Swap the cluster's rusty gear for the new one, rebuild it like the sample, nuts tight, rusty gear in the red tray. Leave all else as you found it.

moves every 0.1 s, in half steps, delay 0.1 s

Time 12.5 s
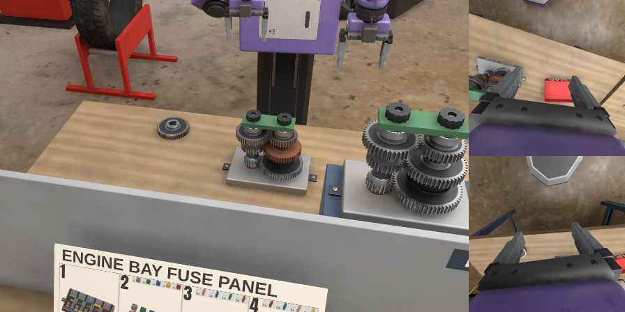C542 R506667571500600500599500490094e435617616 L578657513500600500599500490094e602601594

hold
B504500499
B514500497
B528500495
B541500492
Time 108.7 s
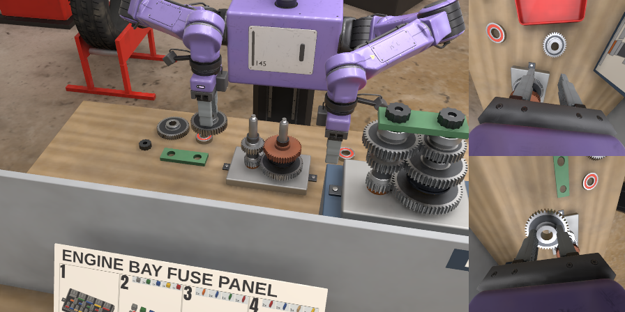C542 R480670472501600500520500598039e436628542 L554684461500600500480500402049e621627513

R440622482e454570497 L438424542
R445626485 L431434546
R452628487 L423450549
R456628488 L420464552
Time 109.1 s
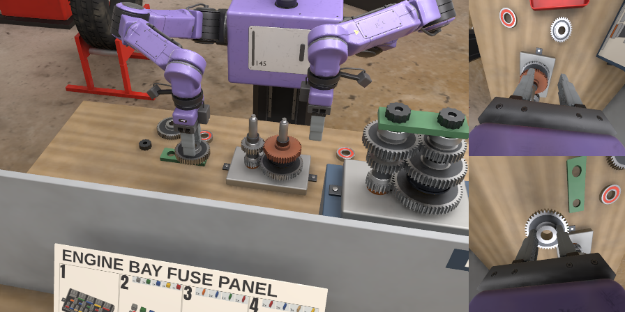C542 R470690469500600500520500598039e429639541 L544672467500600500480500402049e614621515

R469618493e478560495 L422480552
R483600496 L429492548
R496572499 L443500538e465494498
R500546500 L460504528
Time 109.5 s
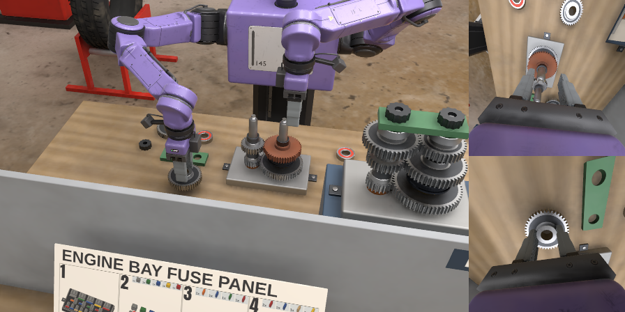C542 R465709467500600500521500598039e425648541 L531669475500600500480500402049e605616517

R504524501 L478504518
hold
hold
hold
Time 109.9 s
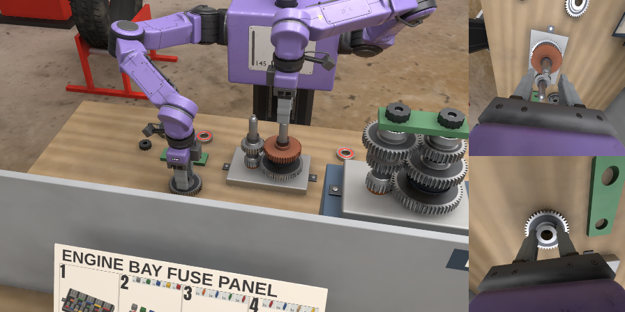C542 R465714467500600500521500598039e424651540 L527669478500600500480500402049e602616516

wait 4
L500498502
hold
hold
L502516501
L502538501
L502566501
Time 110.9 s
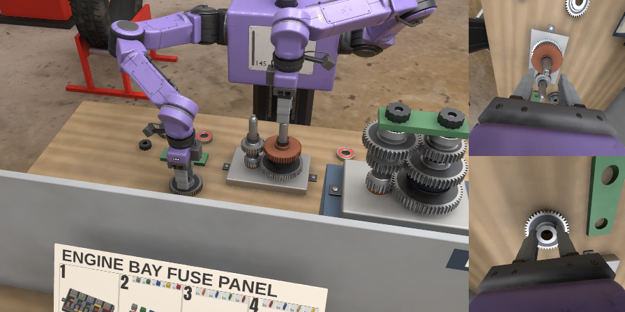C542 R465714467500600500521500598039e424651540 L527670478500600500480500402049e602616516

L500582500
L500586502
L500580502e505530476
L502562501
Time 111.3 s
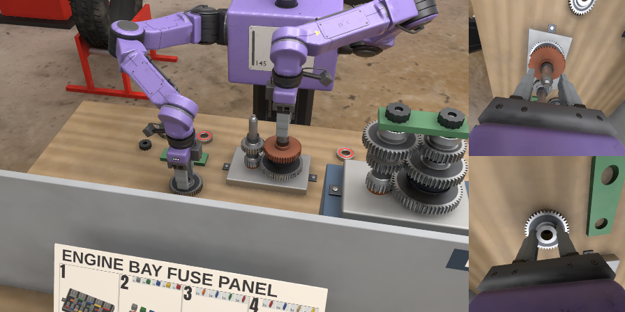C542 R465714467500600500521500598039e424651540 L527681478500600500480500402049e603619514

L502544501
L500526502
hold
hold
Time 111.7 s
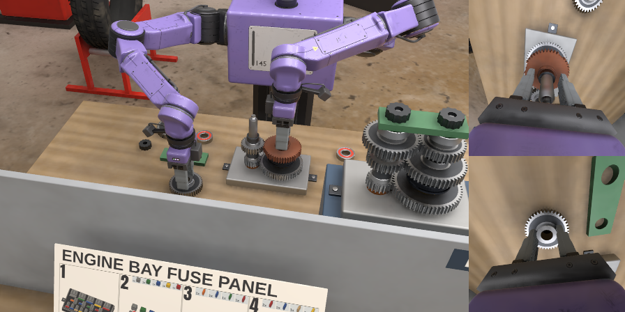C542 R465714467500600500521500598039e424651540 L527690478500600500480500402049e603622511

R500500502500500500518 L500500502500500500460
L500498502500500500460
L500498502500500500460
L500500500500500500490
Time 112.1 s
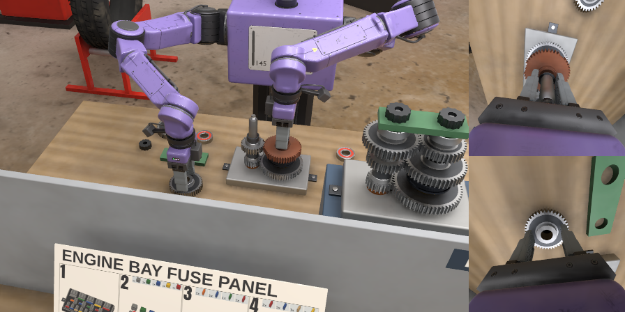C542 R465714467500600500521500598057e424651540 L527690478500600500480500402031e603622511

R500500500 L500500500500500500490
L500500500500500500490
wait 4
L502474500
L502448500
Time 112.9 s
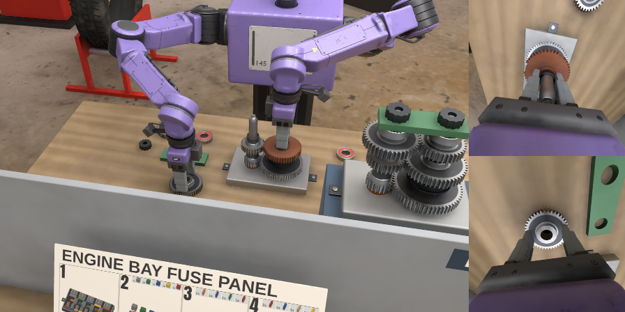C542 R465714467500600500521500598057e424651540 L527690478500600500480500402031e603623511

L500416500
R500496502 L502396501
R499482502 L506390501e494468526
R498466507 L516396500e502472524
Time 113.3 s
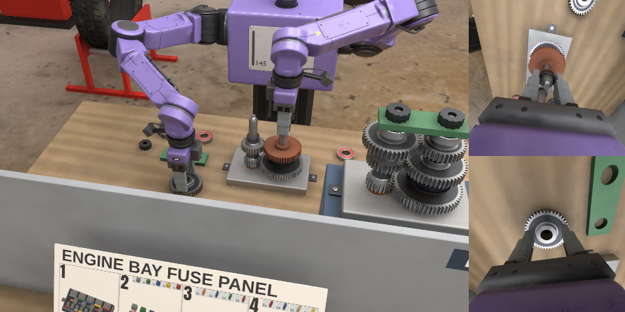C542 R465714467500600500521500598057e424651540 L527678478500600500480500402031e603619514

R495454522 L545420499e528482522
R491452541 L576448498e557490521
R485462565 L605482499e588504522
R480478587 L623508499e606516522
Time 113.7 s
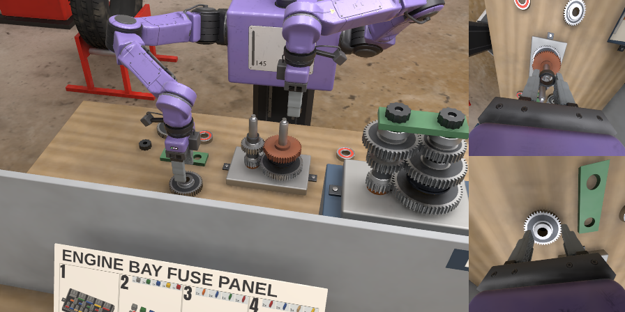C542 R464707471500600500521500598057e422649543 L535665477500600499480499402031e607615518

R477490602 L627540498e611530518
R475498609 L619570498e606544513
R473502611 L597600499e590554505
R472502614 L574622499e571560497
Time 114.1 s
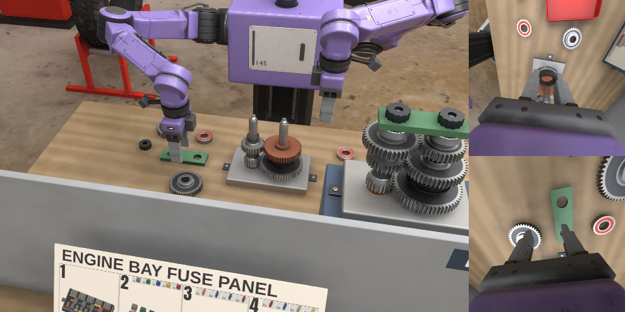C542 R460705487500600499521501598057e414648554 L554672477499600499480499402031e624619521

R472502614 L555632499e555562491
R474502613 L545638499e546562487
R474502613 L537640501e537562485
R474502613 L533640502e531560484
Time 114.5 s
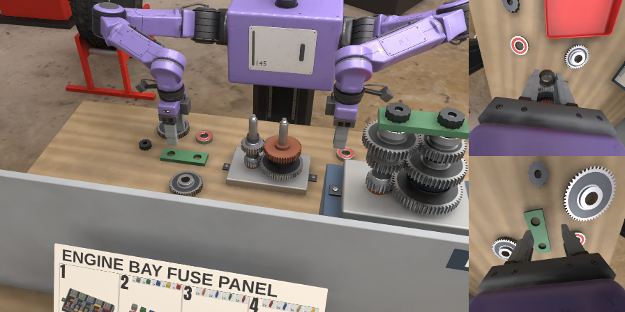C542 R456705505500600499521501598057e406651570 L564693476500600500480500402031e634629520

R476502607 L523626503e521554485
R478502596 L515608503
R481502577 L507578502
R487502557 L502554501
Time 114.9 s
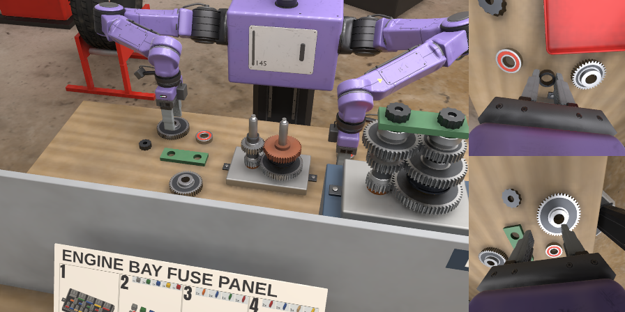C542 R452705521500600499521501598057e402658587 L567713477500600500480500402031e638637517

R492502535 L500528500
L500514500
hold
hold
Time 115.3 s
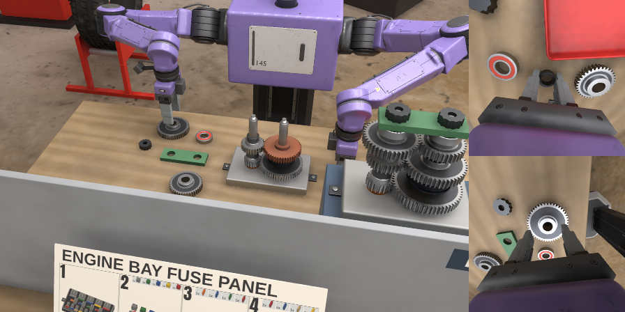C542 R451706527500600499521501598057e402662594 L567718477500600500480500402031e638640516

hold
hold
L500500500500500500517
hold
hold
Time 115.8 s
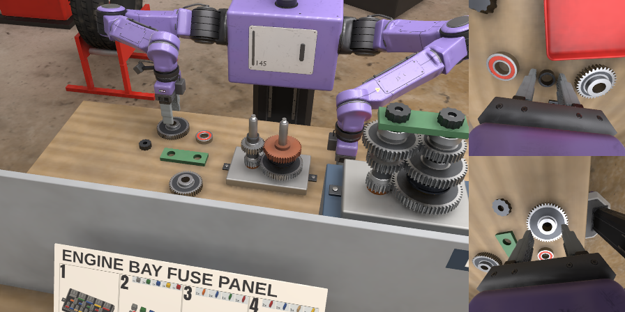C542 R451706527500600500521500598057e402662594 L567718477500600500480500402048e638640516

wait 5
L500500498
hold
hold
hold
L500478500
L500454500
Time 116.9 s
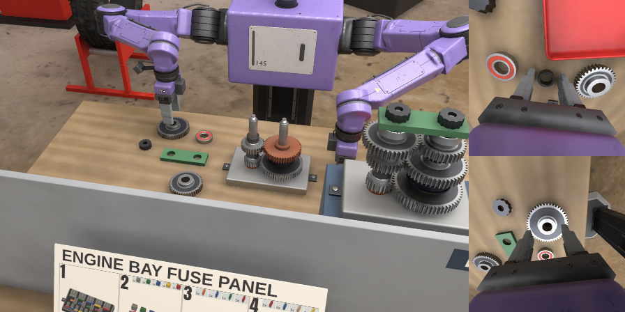C542 R451706527500600500521500598057e402662594 L567718477500600500480500402048e638640516

L496420501
L492396500e496462517
L478380501e483454514
L461376501500500500508e467448508
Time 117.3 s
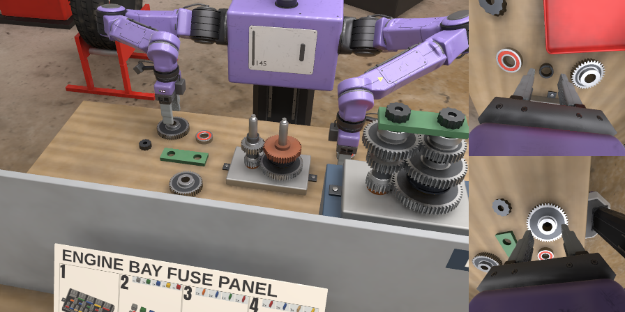C542 R451706527500600500521500598057e402662594 L567708477500600500480500402048e638636518

L447378503e451442504
L437382503e443440502
L429386503e432442500
L422392502e423444498
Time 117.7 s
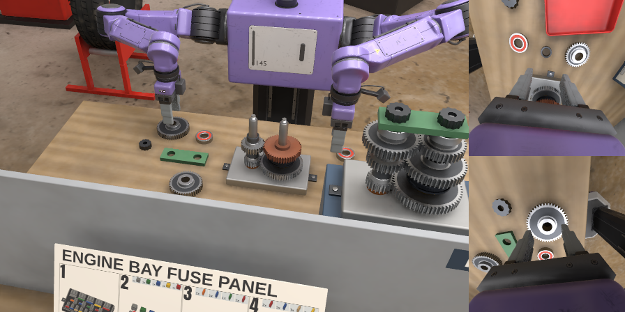C542 R451706527500600500521500598057e402662594 L560688477500600499480499402056e632627519

L408404504e412450494
L398420502e403456491
L388446505e396468486
L386470505e397480484
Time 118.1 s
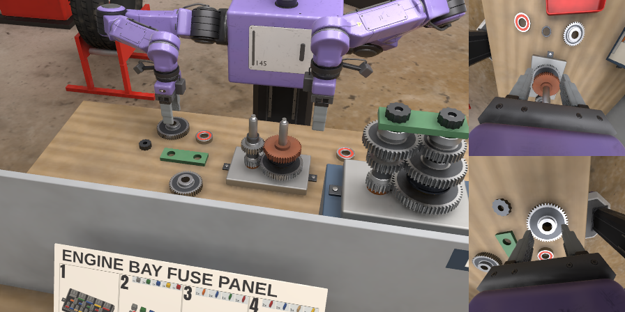C542 R451706527500600500521500598057e402662594 L546672477500600500480500402056e619619519

L402490505
L426502501
L457504500
L480504501
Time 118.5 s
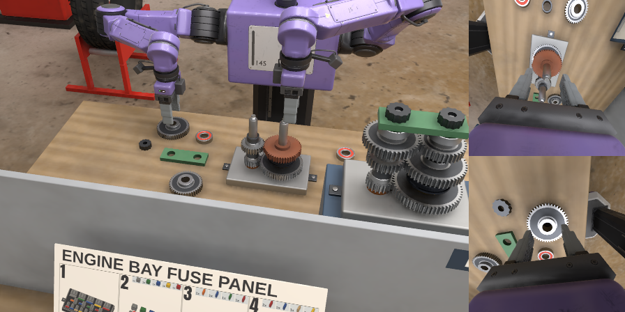C542 R450706527500600500521500598057e402662594 L530668478500600500480500402056e604616517

hold
hold
hold
L500522500
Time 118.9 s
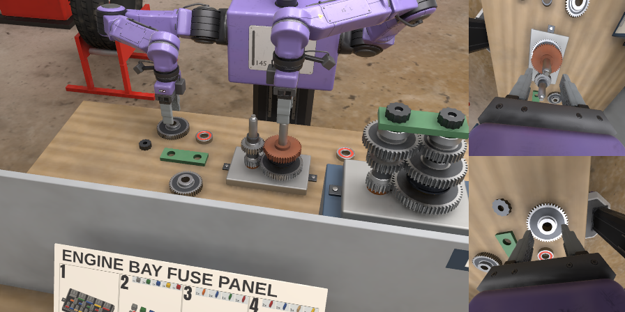C542 R451706527500600500521500598057e402662594 L527669478500600500480500402056e602616516

R500502500 L500544500
R500512500 L502574500502500500500
R500526502 L502590500
R500536502 L500596500e508534473
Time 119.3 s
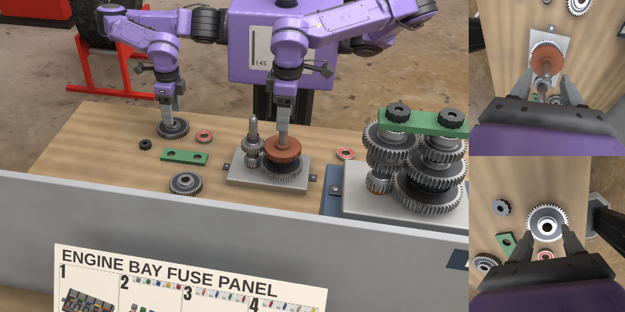C542 R451707527500600500521500598057e402662594 L527676478500600500480500402056e602617515

R499538502500498500500 L500590500
R499532502 L500572502
R499526502 L500552502
L500528502
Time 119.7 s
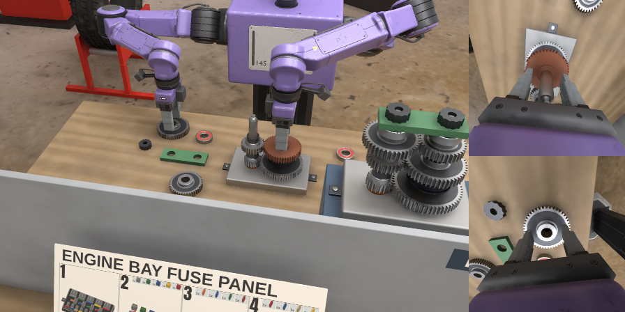C542 R450712527500600500520500598057e401663595 L527690478500600501480501402056e603622511

R500508500
hold
R500500500500500500460 L500502500500500500460
R500500500500500500460 L500502500500500500460
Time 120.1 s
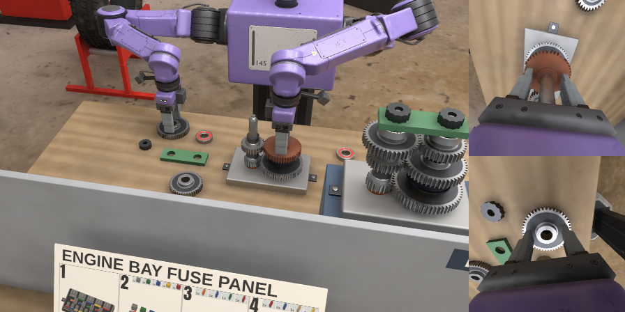C542 R450714527500600500520500598057e402664595 L527693478500600500480500402053e603623510

R500500500500500500460 L500500500500500500462
R500500500500500500490
R500500500500500500490
R500500500500500500490
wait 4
R500476500 L500474500
R502452500 L500448500
R505414497 L500410500e499472521
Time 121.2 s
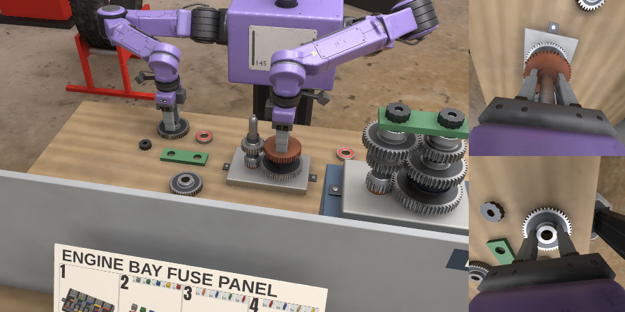C542 R450714527500600500520500598039e402664595 L527693478500600501480501402039e603623510

R515388492 L500384500e498466525
R535380481 L500372500e493464531
R554386466 L504368499e491464531
R574394455 L516380496
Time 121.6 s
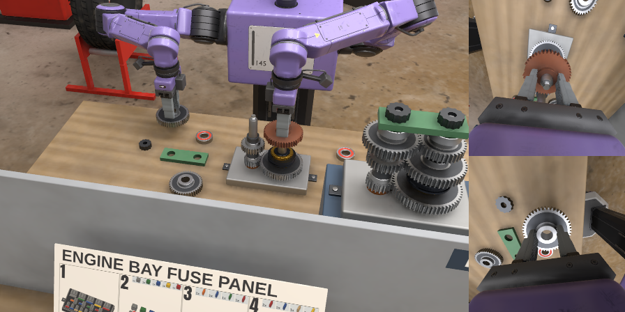C542 R452700526500600500520500598039e402659591 L527678478500600501480501402039e603619514

R584396449 L535398492
R592400445 L572432483
R595404444498502500500e555410404 L605464477
R597408443 L629490471
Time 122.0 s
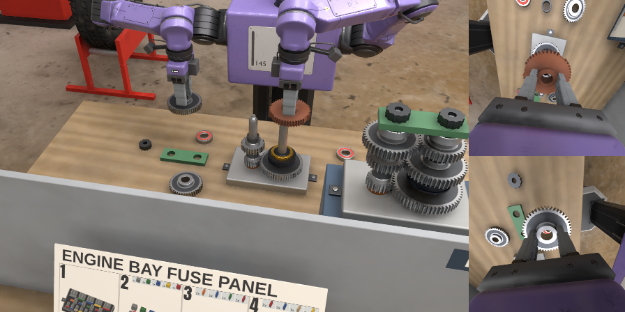C542 R464684518500600501520499598039e406644576 L531662476500600501480501402039e604615518

R599410443 L638512469
R599416441 L638530469e608540511
R602424438 L635546471
R606440435 L629564473
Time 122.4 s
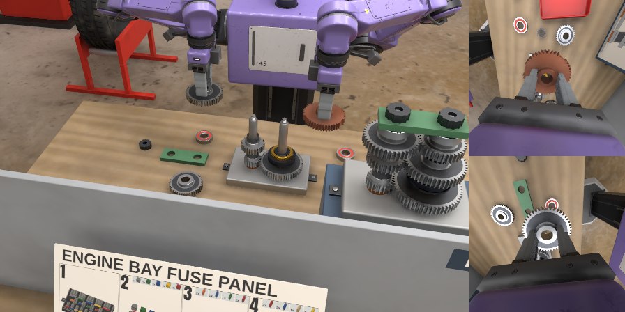C542 R479670508500600501520499598039e417631562 L552664471500600500480500402039e620618520

R611454432e600456418 L623576472
R615470431 L617584474
R617484431 L616588476
R616494429 L614588477
